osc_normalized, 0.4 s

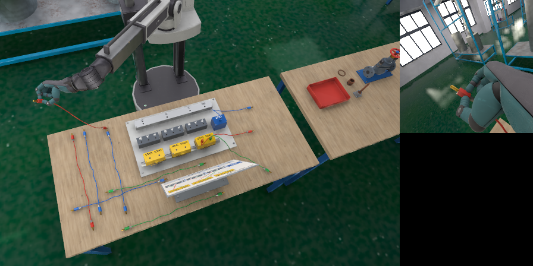R 604 -695 1305, 49 -76 -43, -84 -55 2, 0, tips 18 36 104, 19 59 104, 7 32 72, -8 29 65, -18 31 58. Base. Camera 1344 -370 2276, -38 23 -90, 35 93 9

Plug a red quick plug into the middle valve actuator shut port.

[0.070, 0.481, -0.117, -0.030, 0.027, 0.124, 0.99, 0.004, 0.011, 0.000, 0.005, -0.010, -0.005, 0.000, 0.000, 0.000, 0.000, 0.000, 0.000, 0.000, 0.000, 0.000, 0.000, 0.000, 0.000]
